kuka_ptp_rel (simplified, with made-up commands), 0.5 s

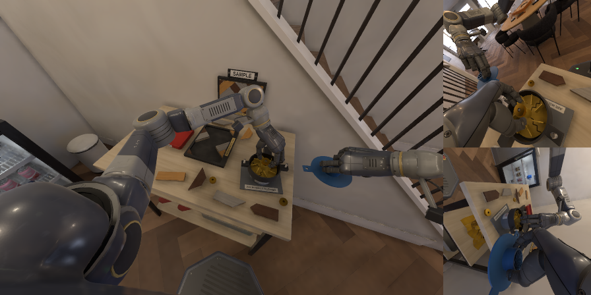R joints 70 76 -73 97 110 -71 -92, 497 -223 157, 56 13 -82, -22 98 0, 45, tips 14 15 124, 23 75 125, 6 75 126, -10 43 56, -22 42 51. L joints 19 83 -77 70 111 -81 -61, 485 -11 120, 0 0 -100, 34 94 0, 32, tips 15 -23 124, 24 -70 126, 6 -70 125, -10 -40 66, -21 -40 59. Torso joints 495. Base. Head 20 47. Camera 109 27 555, 64 23 -73, 34 -94 0

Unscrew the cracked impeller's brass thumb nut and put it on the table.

R: PTP_REL {A1 -0.01, A2 0.01, A3 -0.04, A4 0.15, A5 -0.09, A6 0.09, A7 0.12}
R: GRIP(30.1)
R: SET_thumb({thumb_x 0.9, thumb_y -0.1, thumb_z 0.1})
L: PTP_REL {A1 -13.20, A2 2.52, A3 0.01, A4 -19.45, A5 2.79, A6 -20.82, A7 -33.59}
L: GRIP(23.2)
L: SET_thumb({thumb_x 0.1, thumb_y -1.9, thumb_z 0.2})
L: SET_index({index_x 0.3, index_y 3.1, index_z -0.3})
L: SET_middle({middle_x -0.2, middle_y 6.4, middle_z 0.1})
